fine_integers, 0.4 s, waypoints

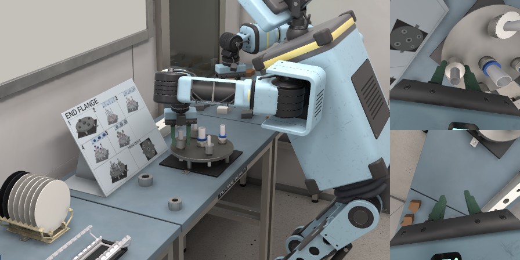R 457 -274 166, 0 1 -100, 71 70 1, 44. L 504 55 82, 0 0 -100, -85 -52 0, 40. Base. Camera -411 1769 908, 42 -83 -37, -90 -45 -1
45705,-27432,16613,-12151,-28937,-132,4364,50408,5467,8177,27394,-15363,16,4019,0,0,0

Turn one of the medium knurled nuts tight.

45690,-27407,16587,-12149,-28937,-132,4364,50389,5445,8186,27393,-15366,16,5519,16,-9,1
